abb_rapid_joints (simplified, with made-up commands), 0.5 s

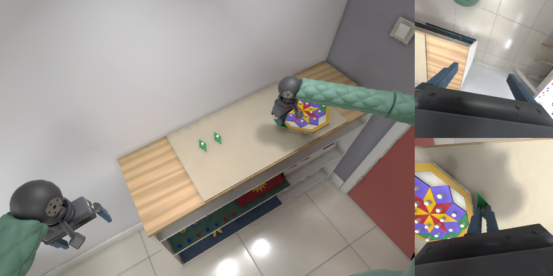R joints 45 61 -54 104 69 -90 31, 718 -432 74, 0 0 -100, -10 100 0, 11. L joints 82 73 -75 122 92 -97 49, 626 396 324, 0 0 -100, 0 100 0, 110. Torso joints 800. Base. Camera 264 186 990, 51 -26 -82, -55 -83 -8
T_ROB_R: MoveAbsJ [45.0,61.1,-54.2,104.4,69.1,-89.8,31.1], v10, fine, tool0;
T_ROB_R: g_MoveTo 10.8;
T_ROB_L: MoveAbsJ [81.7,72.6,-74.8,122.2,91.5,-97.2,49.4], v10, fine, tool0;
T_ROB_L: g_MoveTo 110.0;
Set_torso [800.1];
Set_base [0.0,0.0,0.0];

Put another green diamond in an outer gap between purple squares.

T_ROB_R: MoveAbsJ [43.2,66.5,-54.5,102.8,71.4,-85.3,17.9], v150, fine, tool0;
T_ROB_R: g_MoveTo 0.0;
T_ROB_L: MoveAbsJ [81.6,72.5,-74.9,122.1,91.5,-97.2,49.4], v10, fine, tool0;
